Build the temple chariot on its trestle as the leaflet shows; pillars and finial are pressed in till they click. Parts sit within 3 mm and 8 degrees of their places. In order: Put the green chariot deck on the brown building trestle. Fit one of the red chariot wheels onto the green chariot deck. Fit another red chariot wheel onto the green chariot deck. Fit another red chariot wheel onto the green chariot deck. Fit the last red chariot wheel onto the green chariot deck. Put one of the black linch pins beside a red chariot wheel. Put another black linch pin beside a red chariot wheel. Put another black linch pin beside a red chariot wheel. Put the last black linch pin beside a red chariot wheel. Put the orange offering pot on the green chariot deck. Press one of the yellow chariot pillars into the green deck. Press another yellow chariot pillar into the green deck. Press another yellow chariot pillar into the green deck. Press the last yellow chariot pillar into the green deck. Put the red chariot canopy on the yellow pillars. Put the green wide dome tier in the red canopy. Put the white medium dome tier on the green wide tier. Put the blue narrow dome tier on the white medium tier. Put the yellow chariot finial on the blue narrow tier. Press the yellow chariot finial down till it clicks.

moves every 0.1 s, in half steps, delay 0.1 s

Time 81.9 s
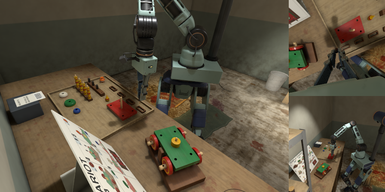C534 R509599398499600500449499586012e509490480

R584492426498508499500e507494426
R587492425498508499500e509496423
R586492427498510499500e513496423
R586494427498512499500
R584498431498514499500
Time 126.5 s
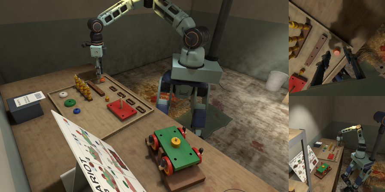C534 R440617481499600500487500599053e512511522

R504500502500462500500
R504500500500462500500
R505500498500464500500
R504500500500462500500
R504500500502462501500
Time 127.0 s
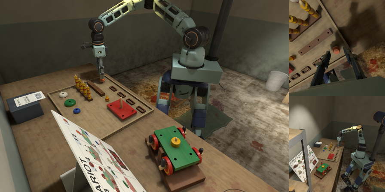C534 R441617481499600499453500588053e512513524

R504500500503468499500
R504500500501472498500
R502500501500478500500
R502500501500484500500
hold
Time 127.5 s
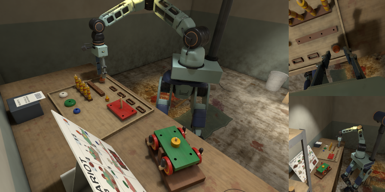C534 R442617481500600500433500574053e513514526

R501500498500498500500
hold
R500500500
hold
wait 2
R501512498
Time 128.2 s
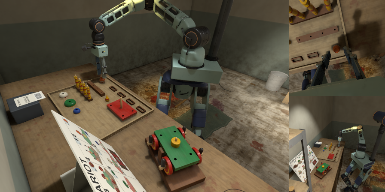C534 R443617481500600500432500573053e513514526

R501524498
R501534498
R500536500
R499526502
R500514500
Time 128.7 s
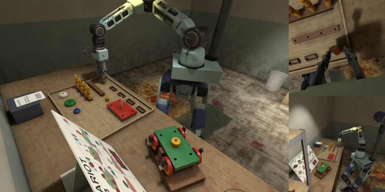C534 R443624481500600500432500573053e511517526

hold
R500502500
hold
R499500502500500500471
hold
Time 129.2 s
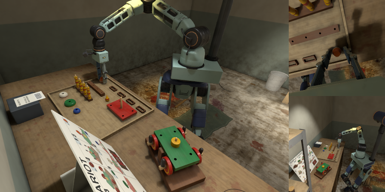C534 R443625481500600500432500573053e511518526

hold
hold
hold
hold
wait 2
R502480496
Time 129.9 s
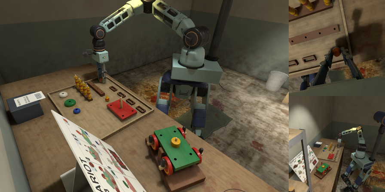C534 R443625481500600500432500573034e511518526

R506458492
R521442468
R538440440
R552452418500506500500
R559468408499510497500
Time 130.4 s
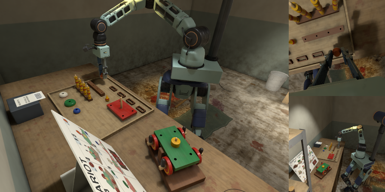C534 R447614475499600500432500574034e514510524

R562480407499510497500e499470469
R560484406498508499500
R560486406498506499500
R561486405498506499500
R560486406498506499500
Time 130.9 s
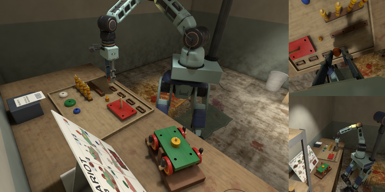C534 R464608450499600500439500579034e514500514

R562486407498508499500
R559486408498508499500
R561486405499506497500
R562486407499506497500
R563486405498506499500e487488437
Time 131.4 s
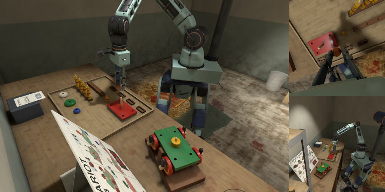C534 R483604423500600500445500583034e511492495

R563484405498506499500e488490435
R560486406498506499500e490492430
R560484406498508499500e494492427
R562484407498508499500e496494426
R563486405498506499500e497498424
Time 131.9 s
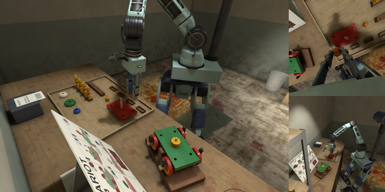C534 R500600398500600500450500587034e509489475

R562486407498506499500e500502423
R561484409498506499500
R561484409498508499500
R562486407498508499500
R563486405498506499500
